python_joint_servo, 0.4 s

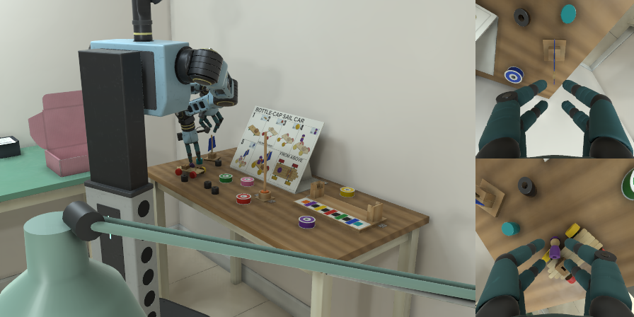R joints 64 -11 -104 58 -122 68 38, 449 108 71, 22 -2 -98, -72 -68 -15, 28, tips 18 -22 131, 19 22 131, -19 22 131, -19 -22 131. L joints 55 14 -55 57 -145 75 133, 648 146 154, 33 5 -94, -16 99 0, 22, tips 19 19 131, 19 -19 131, -19 -19 131, -19 19 131. Torso joints 794. Base. Camera -1201 -1148 719, 81 51 -30, 53 -85 0
right.servo_j([1.112, -0.195, -1.814, 1.015, -2.129, 1.194, 0.663])
right.gripper.move(0.028)
right.move_thumb(0.018, -0.022, 0.131)
right.move_index(0.019, 0.022, 0.131)
right.move_middle(-0.019, 0.022, 0.131)
right.move_ring(-0.019, -0.022, 0.131)
left.servo_j([0.968, 0.241, -0.961, 0.995, -2.526, 1.315, 2.327])
left.gripper.move(0.022)
left.move_thumb(0.019, 0.019, 0.131)
left.move_index(0.019, -0.019, 0.131)
left.move_middle(-0.019, -0.019, 0.131)
left.move_ring(-0.019, 0.019, 0.131)
torso.move(0.794)
base.move(0.000, 0.000, 0.000)

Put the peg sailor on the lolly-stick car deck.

right.servo_j([1.062, -0.231, -1.831, 0.902, -2.143, 1.132, 0.642])
right.gripper.move(0.029)
right.move_index(0.019, 0.023, 0.131)
right.move_middle(-0.019, 0.023, 0.131)
right.move_ring(-0.019, -0.023, 0.131)
left.move_thumb(0.019, 0.020, 0.131)
left.move_index(0.019, -0.020, 0.131)
left.move_middle(-0.019, -0.018, 0.131)
